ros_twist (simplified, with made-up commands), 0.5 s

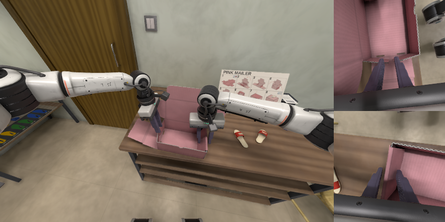R 452 -182 730, -3 -17 -99, 19 97 -17, 37. L 504 41 764, -3 -21 -98, -98 20 -1, 27. Base. Head 0 43. Camera 152 0 1204, 73 0 -68, 0 -100 0

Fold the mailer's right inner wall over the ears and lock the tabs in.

right_twist: {linear: {x: -0.001, y: 0.000, z: 0.000}, angular: {x: 0.01, y: -0.02, z: 0.00}}
right_gripper: {position: 0.026}
left_twist: {linear: {x: 0.005, y: -0.004, z: 0.014}, angular: {x: -0.02, y: -0.02, z: 0.00}}
left_gripper: {position: 0.028}
cmd_vel: {linear: {x: 0.000, y: 0.000}, angular: {z: 0.000}}
head: {pan: 0.00, tilt: 0.00}
